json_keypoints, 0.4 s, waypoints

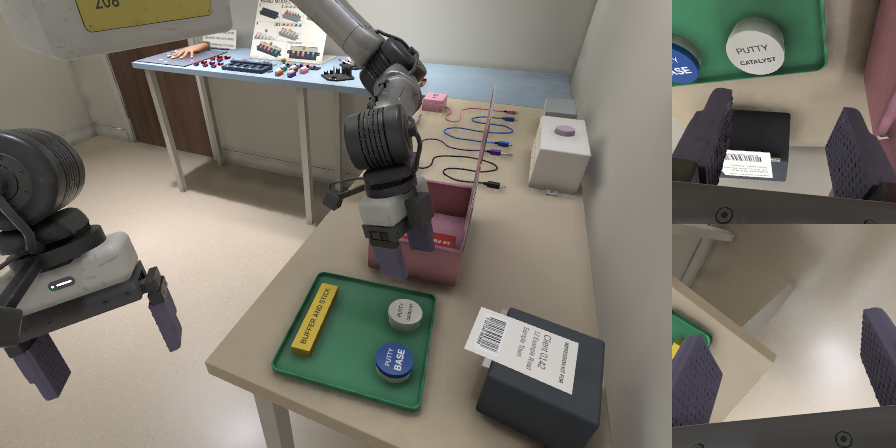R 424 -301 160, 34 -6 -94, -46 -88 -11, 94. L 535 50 104, 34 0 -94, 2 100 0, 64. Base. Camera 731 -339 464, -53 62 -58, 77 64 -2
{"right": {"points": [383.3, -293.5, 272.6, 450.2, -250.7, 166.1, 397.7, -351.1, 153.8]}, "left": {"points": [494.1, 50.7, 217.1, 535.7, 92.0, 104.3, 533.9, 8.2, 104.1]}, "base": [0.0, 0.0, 0.000]}

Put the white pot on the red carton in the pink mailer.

{"right": {"points": [382.9, -293.3, 272.1, 449.7, -250.3, 165.6, 397.3, -350.8, 153.2]}, "left": {"points": [501.5, 29.3, 195.9, 545.7, 67.3, 82.9, 538.3, -16.2, 83.0]}, "base": [-0.2, -0.1, 0.000]}
